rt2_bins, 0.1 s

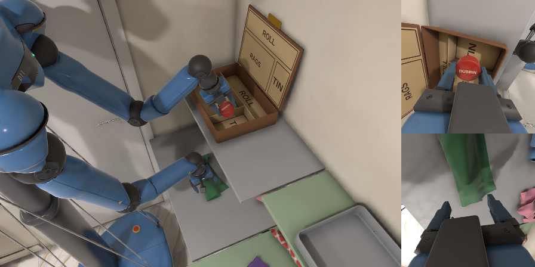R 507 -45 73, 20 0 -98, 98 0 20, 88. L 619 1 486, 40 0 -92, -92 1 -40, 54. Base. Camera 303 -669 1196, 20 63 -75, 93 -36 -5

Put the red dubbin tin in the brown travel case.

0 128 128 127 128 130 128 9 132 125 121 127 135 127 117 128 128 128
